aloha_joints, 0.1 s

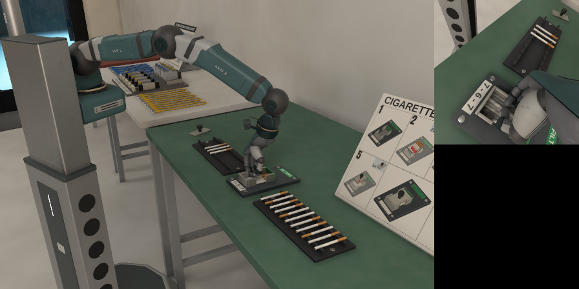R joints 74 74 48 74 -133, 191 -589 19, -37 -28 -88, 37 83 -42, 0, tips 17 36 107, 19 56 108, 7 44 69. Torso joints 744. Base. Camera -686 -1253 590, 68 62 -38, 66 -75 -6
[1.293, 1.290, 0.841, 1.298, -2.327, 0.00, 0.017, 0.036, 0.107, 0.019, 0.056, 0.108, 0.007, 0.044, 0.069, 0.744, 0.000, 0.000, 0.000]

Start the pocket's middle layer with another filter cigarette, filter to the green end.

[1.294, 1.291, 0.841, 1.298, -2.328, 0.05, 0.017, 0.033, 0.107, 0.018, 0.060, 0.108, 0.007, 0.044, 0.069, 0.744, 0.000, 0.000, 0.000]
